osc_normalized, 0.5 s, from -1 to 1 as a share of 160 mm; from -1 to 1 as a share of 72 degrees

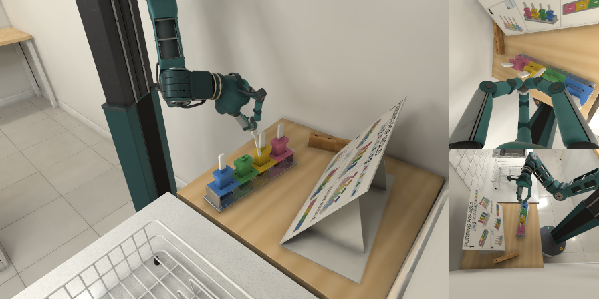R 434 -239 1144, 37 44 -82, -61 -55 -57, 8, tips 0 -12 151, 9 5 151, -12 7 152. Base. Camera 599 -906 1549, -28 76 -59, 95 32 -5

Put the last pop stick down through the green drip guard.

[-0.096, -0.085, 0.006, 0.088, 0.118, -0.134, 1.00, 0.000, 0.000, -0.006, 0.006, 0.000, 0.004, 0.001, -0.007, 0.000, 0.000, 0.000, 0.000]
